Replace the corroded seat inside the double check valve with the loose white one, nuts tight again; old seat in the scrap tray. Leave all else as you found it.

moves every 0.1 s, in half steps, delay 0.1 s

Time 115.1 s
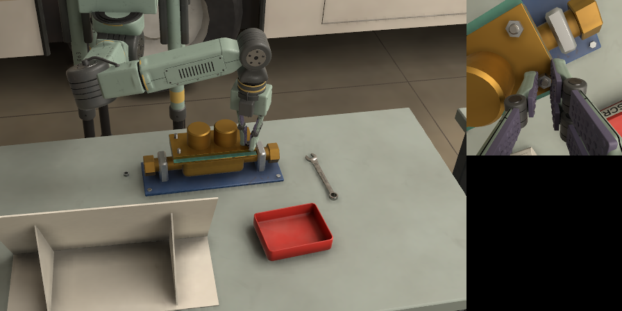C541 R517757562500600500600500491012e430719559

R501498499500386500500
R501498499499388499500e501496501
R501498499499392499500e499494501
R501498499499402499500
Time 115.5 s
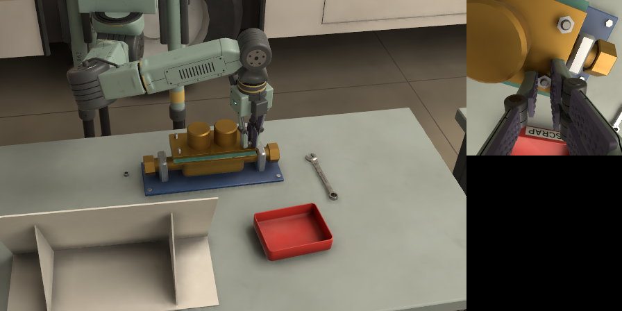C541 R517757562500600501576500566012e430719559

R501498499500434500500
R501498499500468500510
R501498499499490499506
R500500500
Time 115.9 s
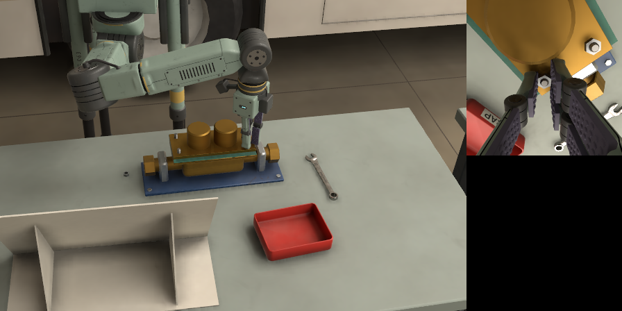C541 R517757562500600500544500590015e430720559

R500502500500500500500
R500502500500506500500
R500500500500544500500
R499500501500586500500
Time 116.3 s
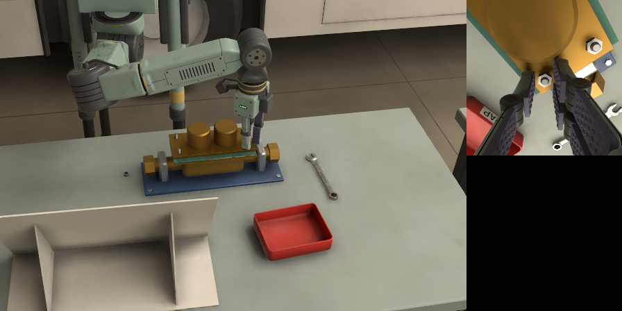C541 R517757562500600500547500588018e430720559

R500500500500610500500
R500500500500612500500
R500500500500612500500e492460517
R500498500500612500500
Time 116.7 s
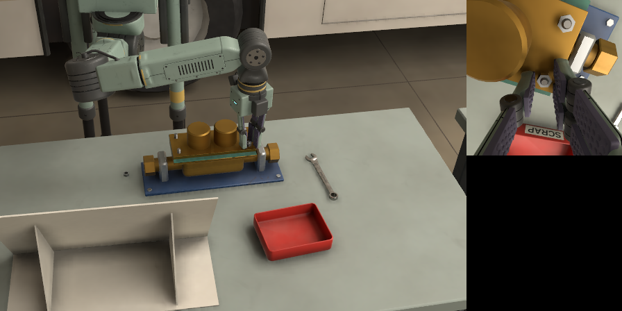C541 R517757562500600500595500531018e428712562

R500498500500612500500e497486506
R500500500501614499500
R500502500501614499500e499508496
R500500500500612500500
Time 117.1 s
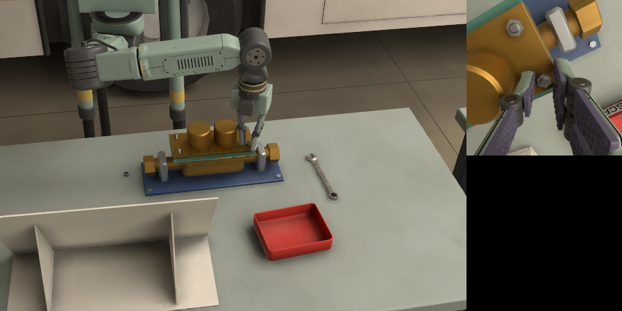C541 R517757562500600500588500453018e428710563

R501500501500612500500e501504499
R500498500500612500500e500500500
R500500500500612500500e500508497
R499500499500612500500e500500500
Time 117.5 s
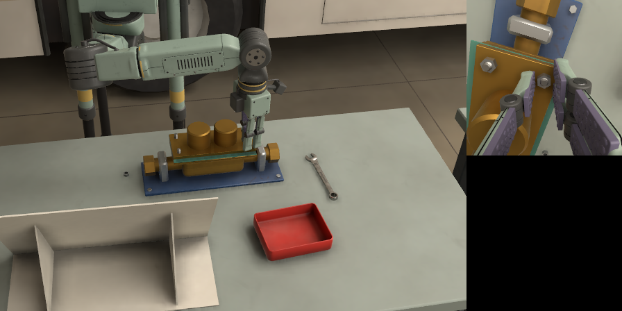C541 R517757562500600500528500404018e428710563

R500500500500614500500e499496501
R500500500500612500500e500498500
R500500500500612500500e500500500
R500500500500614500500e501506499
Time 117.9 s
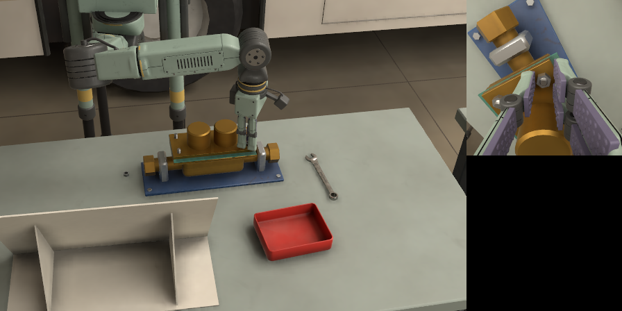C541 R517757562500600500450500413018e428710563

R500500500500612500500e500500500
R500500500500612500500e500506497
R500500500500614500500
R500500500500610500500e500502500
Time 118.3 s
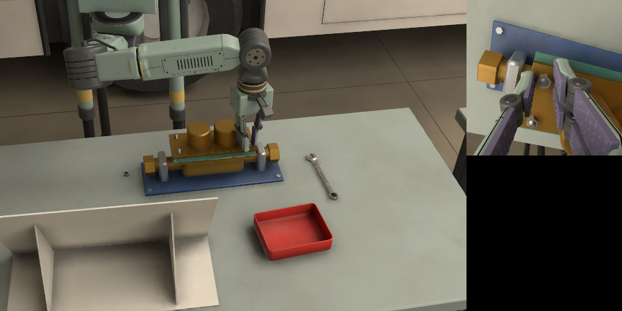C541 R517757562500600500403500476018e428710563

R500498500500612500500e500498500
R500500500500614500500e501510496
R500500500500614500500e499496501
R500502500500604500489
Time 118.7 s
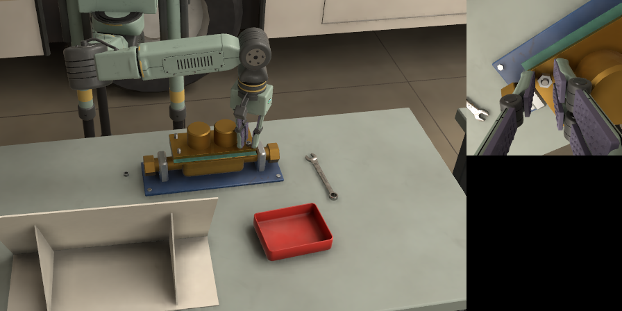C541 R517757562500600500416500554018e428710563

R500500500500568500500
hold
hold
R500500500500500500500
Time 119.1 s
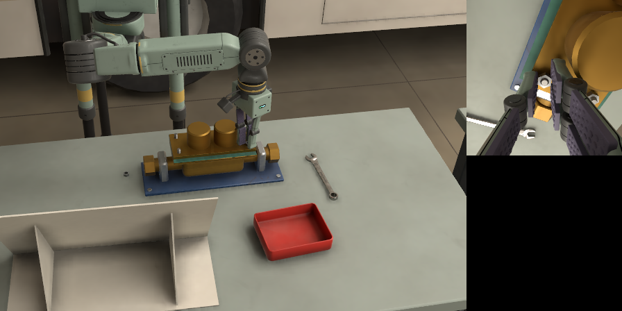C541 R517757562500600500443500582012e427707564

hold
hold
R500500500500456500500
R500500500500410500500
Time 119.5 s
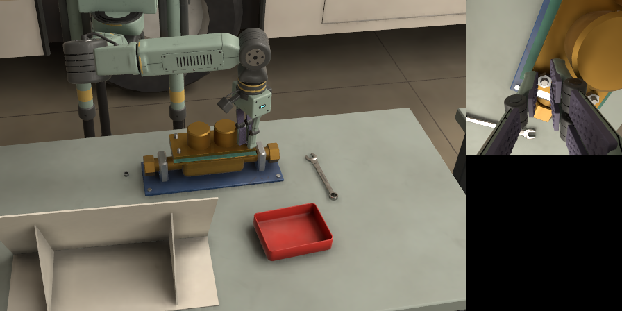C541 R517757562500600500442500581012e427708564

R500500500500390500500e507542482
R500500500500386500500
R500500500500386500500
R500500500500388500500
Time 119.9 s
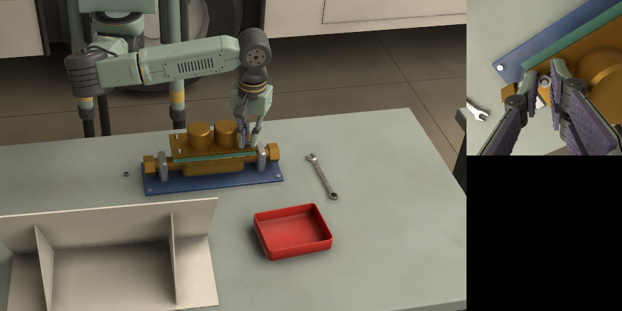C541 R517757562500600500401500516012e429716560

R500500500500390500500e506516494
R500500500500388500500e501506499
R500500500500388500500
R499500499500386500500e500498500
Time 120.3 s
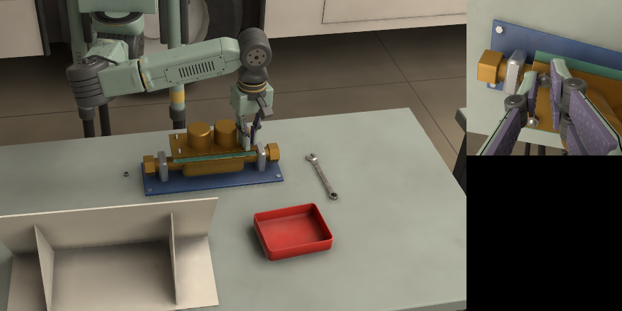C541 R517757562500600500420500440012e430719559

R499500499500388500500
R499500499500390500500e501504499
R500500500500386500500e499498501
R501500499500386500500
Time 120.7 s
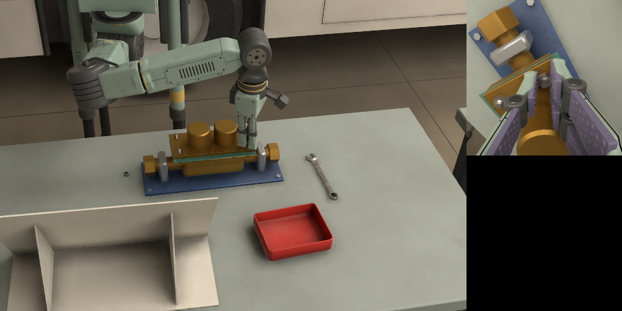C541 R517757562500600500487500401012e430719559

R501500499500386500500e497490503
R501500499500388500500
R501500499499390499500e500500500
R501500499499388499500e496498501
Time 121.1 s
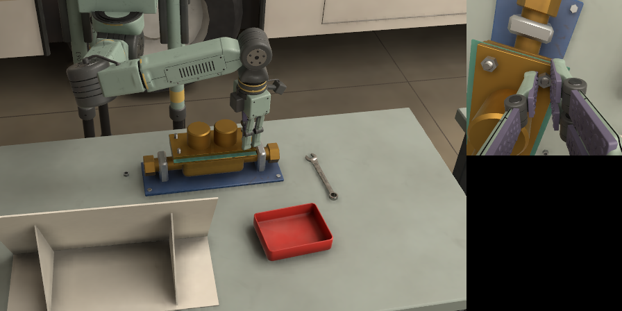C541 R517757562500600500563500423012e430719559

R501500499500388500500
R501500499500388500500e497492503
R501500499501388499500
R501500499500388497500e499502499
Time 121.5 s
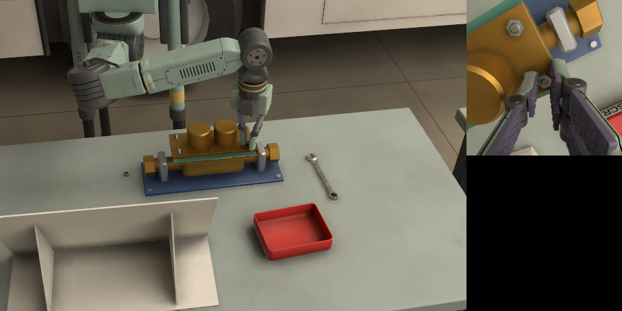C541 R517757562500600500600500491012e430719559

R501500499499388499500e496496501
R501500499499388499500
R501500499500392500500e499498501
R501500499500400500500e497492503
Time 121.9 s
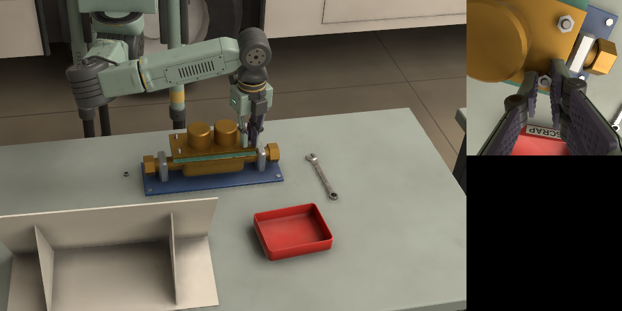C541 R517757562500600500576500565012e430719559

R500500500500434500500
R500500500500468500510
R500500500500488500506
hold
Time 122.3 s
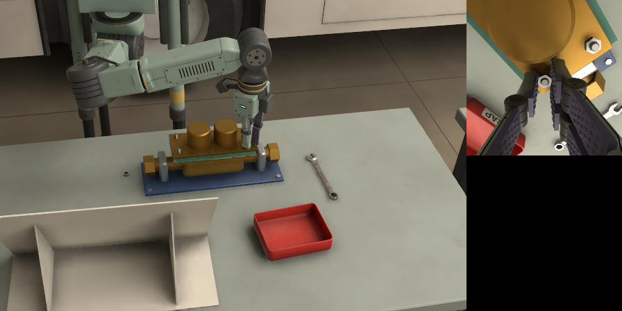C541 R517757562500600500543500590014e430719559

hold
R500500500500508500500
R500500500500546500500
R500500500500586500500
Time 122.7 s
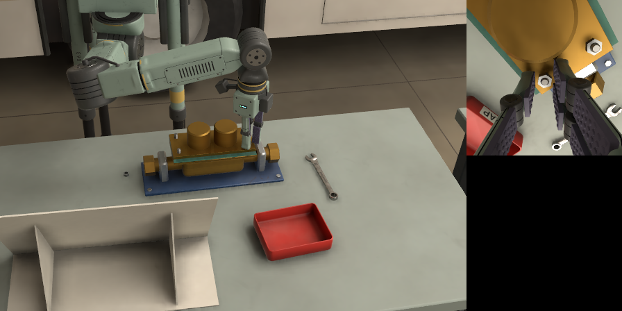C541 R517757562500600500547500588018e429718560

R500498500500608500500
R500500500500612500500
R500500500500612500500e492458517
R500500500500612500500e496482507
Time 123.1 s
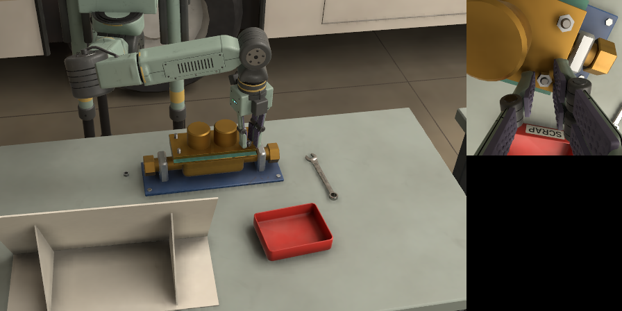C541 R517757562500600500595500532018e428711562

R500498500500612500500
R500500500500612500500e500502500
R500500500500612500500e500500500
R500500500500614500500e500508497
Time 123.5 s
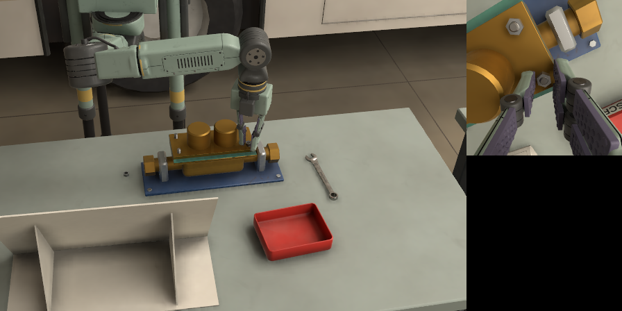C541 R517757562500600500589500453018e428710563

R500500500500612500500e499502499
R500500500500612500500e500506497
R500500500500612500500e500500500
R500502500500614500500e497494503
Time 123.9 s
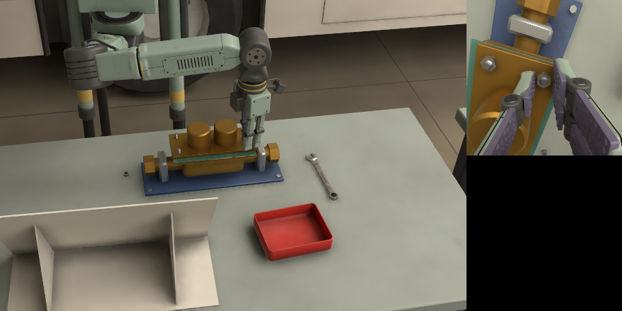C541 R517757562500600500529500404018e428710562

R500500500500614500500e500500500
R500500500500614500500e500500500
R500500500500612500500e500506497
R500500500500612500500
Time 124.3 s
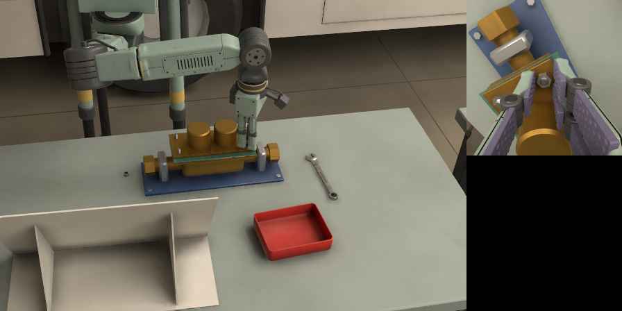C541 R517757562500600500450500413018e428710563

R500500500500612500500e500502500
R500500500500612500500e499498501
R500500500500612500500e501508496
R499498501500614500500e499496501
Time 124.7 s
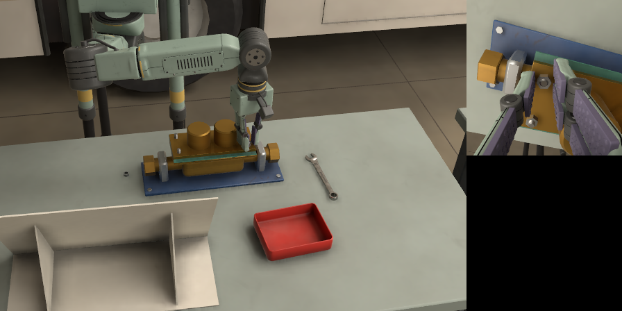C541 R517757562500600500403500475018e428710563

R500500500500614500500e500502500
R500500500500612500500e501498501
R501500501500614500500e500494503
R500500500500606500489e500500500
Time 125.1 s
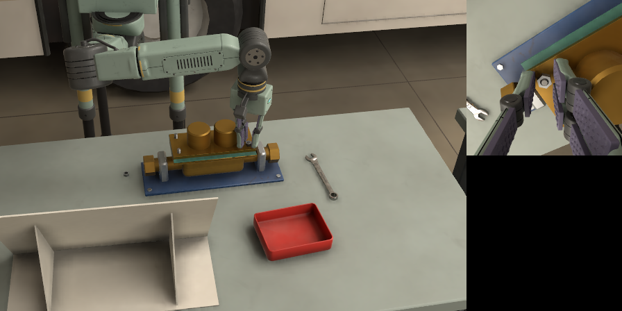C541 R517757562500600500415500553018e428709563

R500500500500568500500
hold
hold
R500500500500500500500
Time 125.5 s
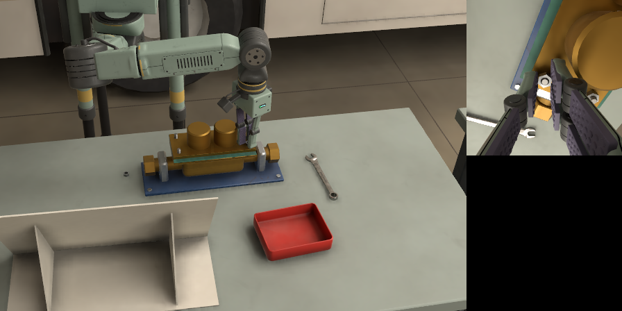C541 R517757562500600500443500582012e428709563

hold
hold
R500500500500456500500
R500500500500410500500e507534484
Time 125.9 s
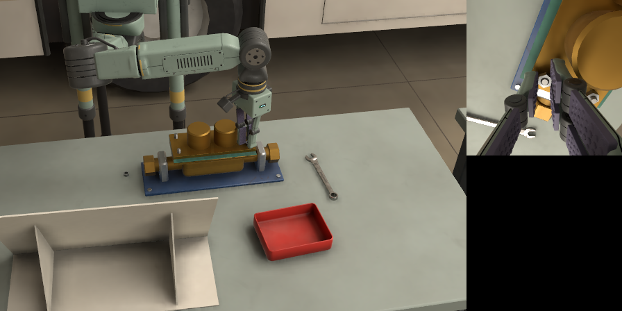C541 R517757562500600500442500582012e428710563

R500500500500386500500
R500500500500390500500
R500500500500386500500
R500500500500386500500e506518494
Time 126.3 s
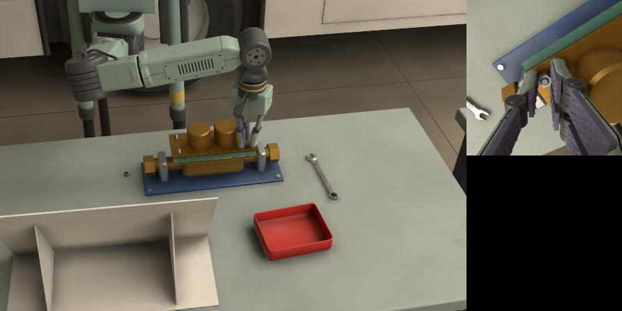C541 R517757562500600500401500517012e429718560

R499500499500386500500e501506499
R499500499500386500500
R499500499500388500500e500498500
R499500499500386500500
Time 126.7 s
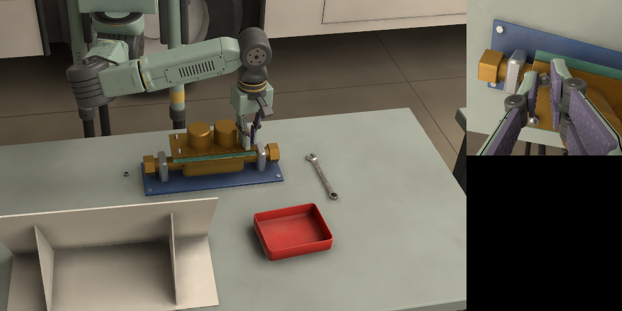C541 R517757562500600500420500440012e430719559

R499500499500388500500e497492503
R500500497500386500500e497494503
R500500497499388499500
R500500497499386499500e500498500
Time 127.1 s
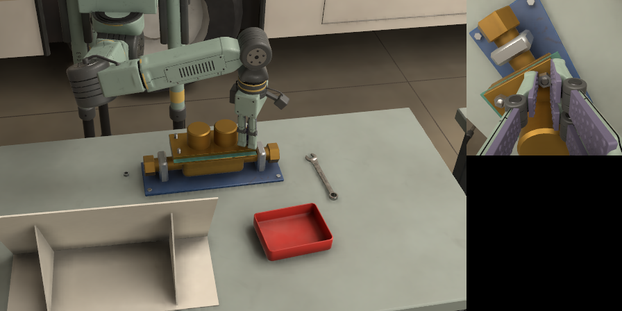C541 R517756562500600501488501401012e430719559

R501500499500388500500
R501500499500386500500e497492503
R501500499499386499500e497494503
R501500499499388499500
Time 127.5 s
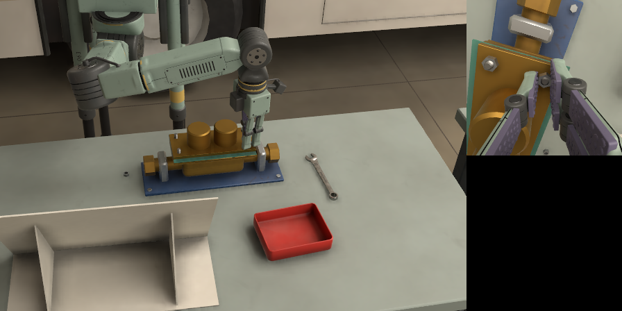C541 R517756562500600500563501423012e430718559

R501500499500388500500e500498500
R501500499500386500500
R501500499500388500500e499504499
R501500499500388500500e499496501
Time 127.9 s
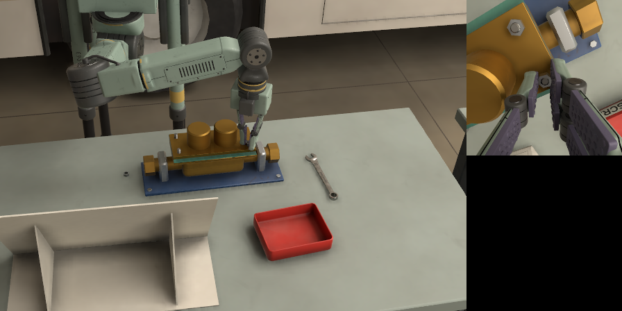C541 R517756562500600500600500491012e430719559

R501500499501386499500
R501500499501388499500e497492503
R501500501500392500500
R501500501499400499500
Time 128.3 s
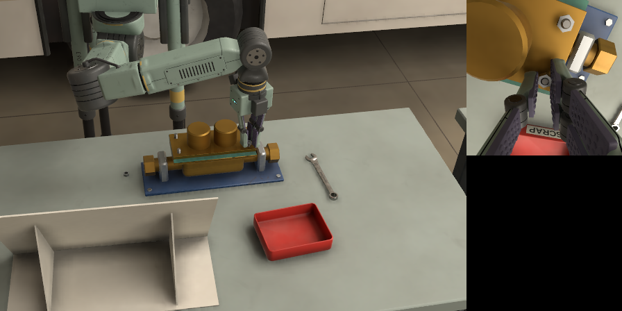C541 R517756562500600501576500565012e430719559

R501500501500432500500
R500500500500468500510
R500500500500490500506
hold
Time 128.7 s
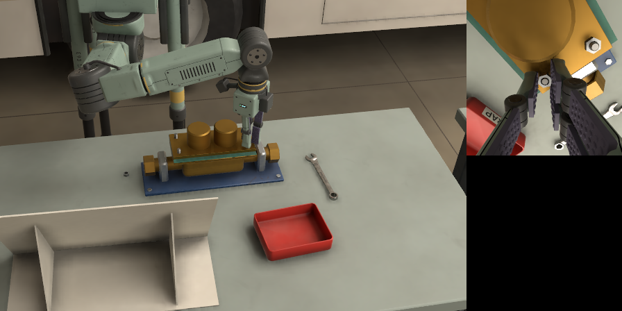C541 R517756562500600500544500590013e431721559

hold
R501500501500508500500e497492503
R501500501500544500500e494482506
R500500500500586500500
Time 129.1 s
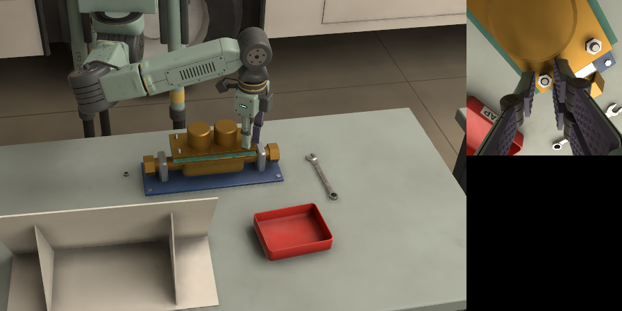C541 R517756562500600500548500588018e430719559

R499500499500608500500
R500500500500614500500
R500500500500614500500
R500500500500614500500
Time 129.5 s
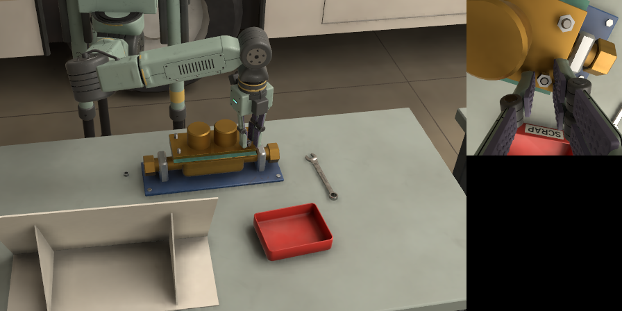C541 R517756562500600500595500532018e429713561

R500500500500614500500e493478510
R500498500500612500500e496490504
R500500500500614500500e497502500
R500500500500614500500e497502500
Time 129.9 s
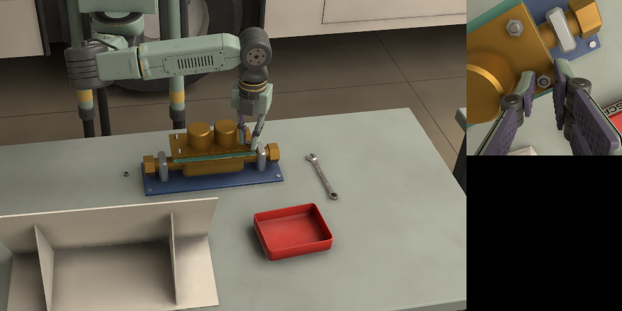C541 R517756562500600500589500454018e428710563

R500500500500612500500e497496503
R500500500500610500500e497498500
R500500500500612500500e497498500
R500500500500614500500e500506497
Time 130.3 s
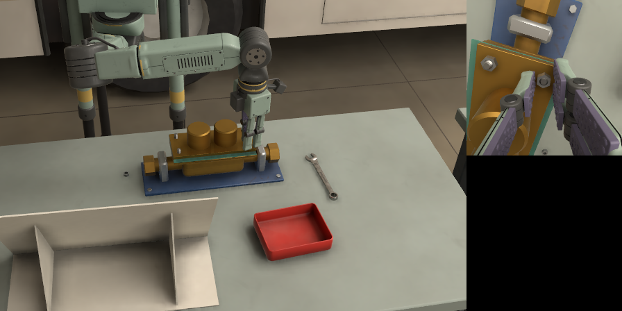C541 R517756562500600500528500404018e428710563

R500500500500612500500e500502500
R500500500500614500500e500506497
R500500500500614500500
R500500500500612500500e501502499
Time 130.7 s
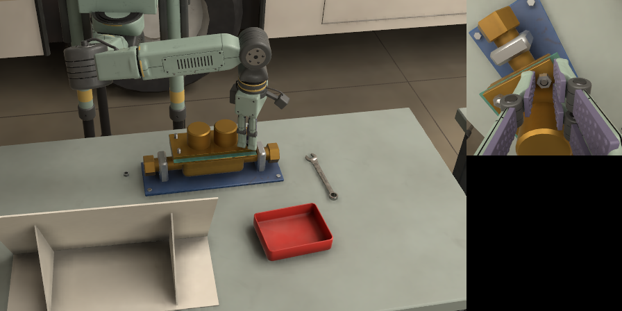C541 R517756562500600500450500413018e428709563

R500500500500612500500e500500500
R500500500500612500500e501510496
R499500499500614500500
R500500500500612500500e500500500
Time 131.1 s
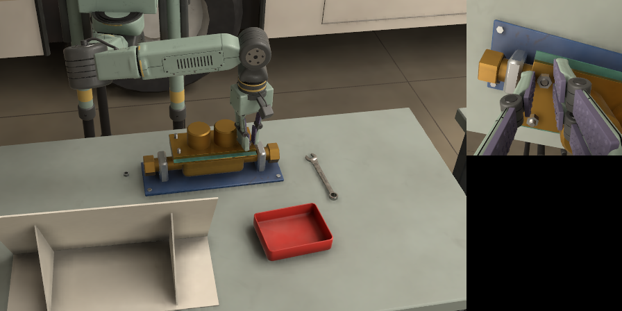C541 R517756562500600500403500476018e428710563

R500500500500612500500e500500500
R501500501500612500500e503506497
R500500500501612501500e500500500
R500500500501606501490
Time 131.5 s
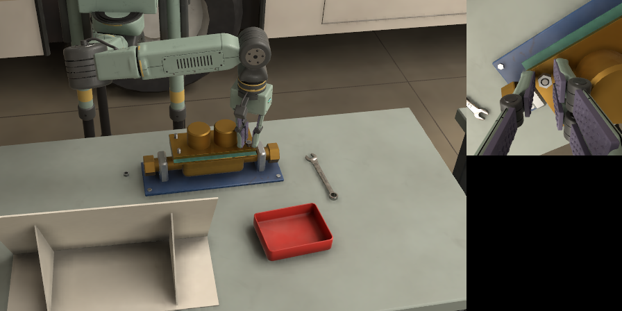C541 R517756562500600500415500553018e428710563

R500500500500570500500
R500500500500530500500
R500500500500506500500
hold
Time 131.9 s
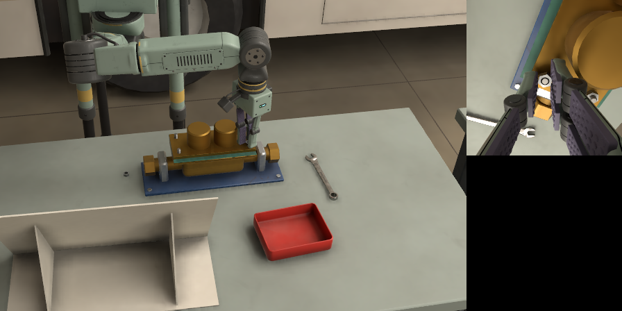C541 R517756562500600500444500583012e428707564

hold
hold
hold
R500500500500454500500e501522490
R500500500500408500500
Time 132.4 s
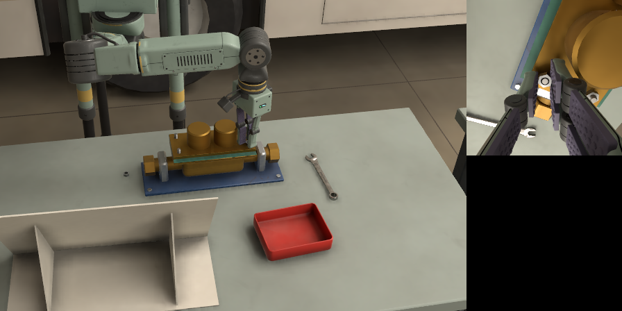C541 R517756562500600500435500576012e428709563

R500500500500386500500
R500500500500384500500
R499500499500386500500
R499500499500384500500
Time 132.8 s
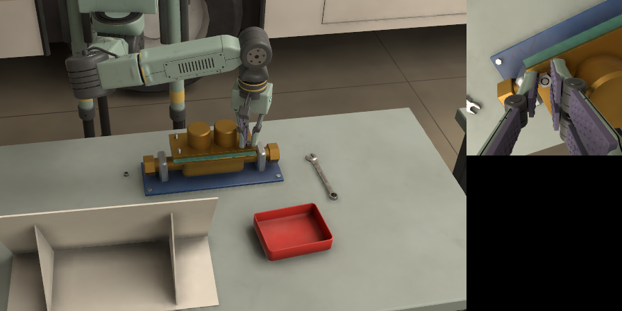C541 R517756562500600500400500504012e429716560

R499500499500386500500e501512496
R499500499500384500500
R499500499500382500492e500510497
R499500499500384500500e497498500
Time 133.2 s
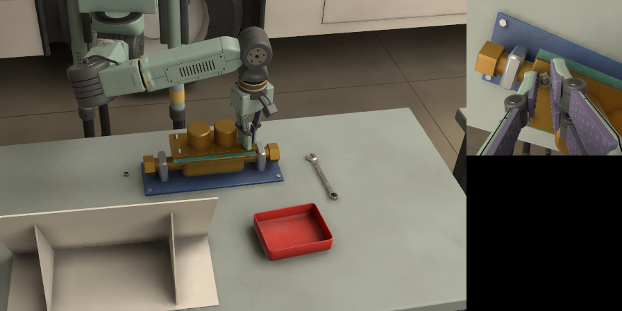C541 R517756562500600500429500429012e430719559

R500500497500386500500
R500500497500384500500e497492503
R500500497500382500500
R500500497499386499500e497492503
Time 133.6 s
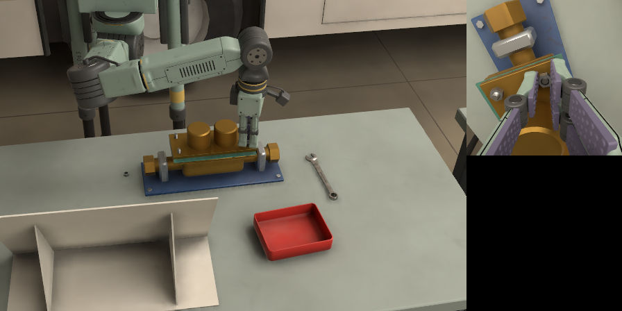C541 R517756562499600500504500400011e430719559

R500500497499384499500e496494501
R500500497499384499500
R501500499500386500500e500500500
R501500499500384500500e501496501
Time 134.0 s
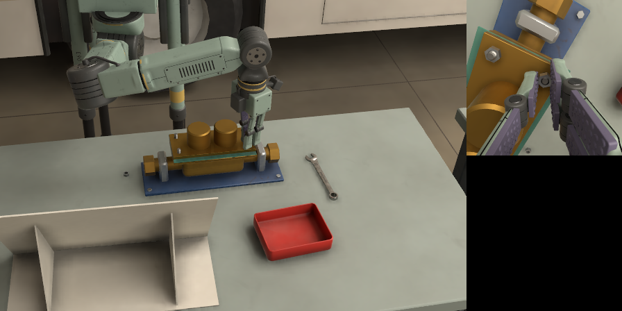C541 R517756562500600500576500435011e430719559

R501500499500384500500e497494503
R501500499501384499500e499498501
R501500499501382499500
R501500499500384500500e500498500
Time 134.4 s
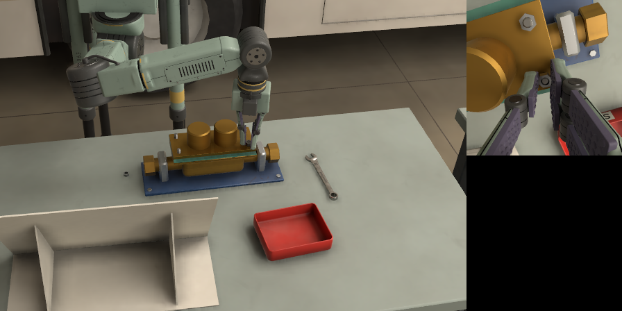C541 R517756562500600500599500512011e430719559

R503500500499384499500
R503498500499390499500e499496501
R500494500500430500500e497484506
R500486500e496472510
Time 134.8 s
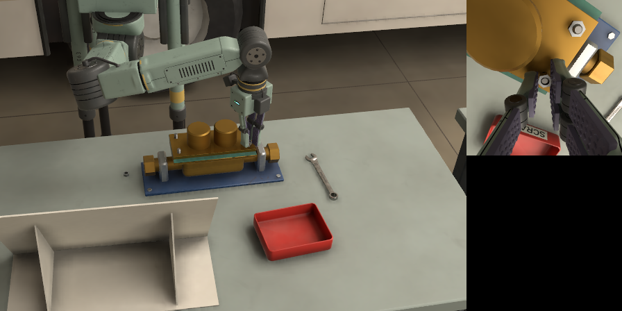C541 R517756562500600500568500573011e430718560

R501482501e499478507
R500484500500500500500e501488504
R500490500e500494503
hold
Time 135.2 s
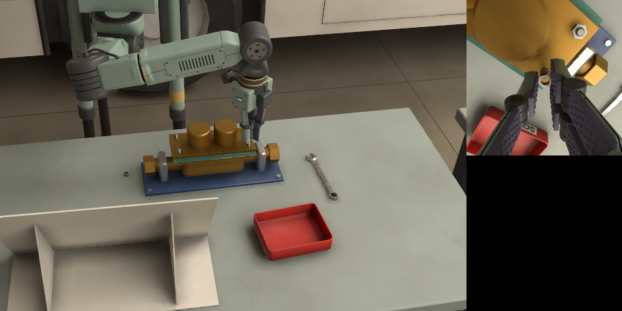C541 R517753562500600500566500575011e430715561

hold
hold
R505480489500512500500
R511462474500528500500
R516456460500554500500
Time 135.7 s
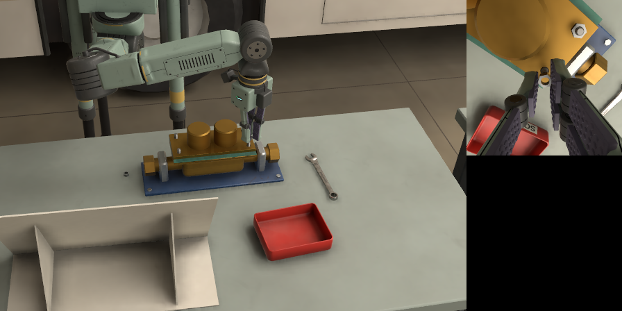C541 R518750560500600500570500571011e431713562

R520464450500578500500
R523482444500590500500
R525502446499592499500
R520528450497594500500
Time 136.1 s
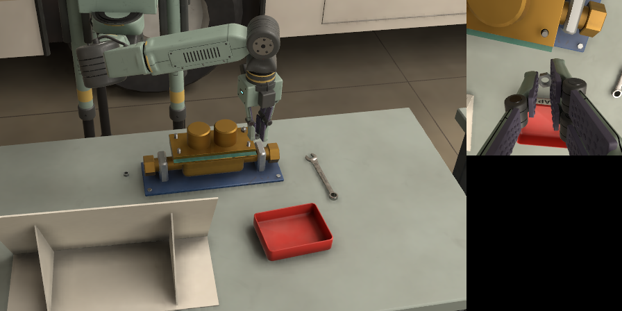C541 R522744550500600501597500524011e437708564

R518546459499594499500
R514558469500594500500
R511562477500594500500
R507564484499594499500e500528486
